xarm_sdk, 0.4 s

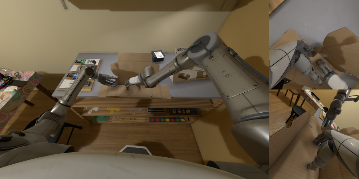R 629 63 838, 12 2 -99, 1 100 2, 79, tips 11 4 134, 25 99 135, 6 99 135, -11 99 131. L 635 215 922, 6 -97 -24, -31 -25 92, 104, tips 9 10 133, 25 -113 135, 6 -114 135, -11 -113 131. Base. Head 5 53. Camera 129 9 1491, 60 5 -80, 9 -100 0
right.set_servo_cartesian([628.8, 63.4, 838.2, 178.8, 6.8, 179.1])
right.set_gripper_position(648)
right.move_thumb(10.9, 3.6, 133.7)
right.move_index(25.1, 98.6, 135.4)
right.move_middle(6.3, 99.3, 135.3)
right.move_ring(-11.3, 99.4, 131.3)
left.set_servo_cartesian([634.6, 214.5, 922.0, 104.8, -18.5, -1.3])
left.set_gripper_position(850)
left.move_thumb(8.8, 10.1, 133.0)
left.move_index(24.7, -112.7, 134.7)
left.move_middle(6.4, -113.8, 135.2)
left.move_ring(-11.2, -113.3, 131.3)
base.move(0.0, 0.0, 0.0)
head.move(5.1, 52.7)

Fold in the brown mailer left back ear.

right.set_servo_cartesian([626.5, 61.9, 830.3, 179.8, 6.7, 179.5])
right.set_gripper_position(637)
right.move_thumb(11.0, 3.8, 134.1)
right.move_index(26.0, 96.6, 135.4)
right.move_middle(6.3, 98.6, 134.5)
right.move_ring(-11.3, 99.9, 131.3)
left.set_servo_cartesian([644.5, 167.2, 918.4, 104.6, -16.1, -0.9])
left.move_thumb(8.8, 10.0, 133.1)
left.move_index(24.6, -113.6, 135.1)
left.move_middle(5.8, -111.6, 135.6)
left.move_ring(-11.3, -113.0, 131.4)
head.move(5.2, 52.7)
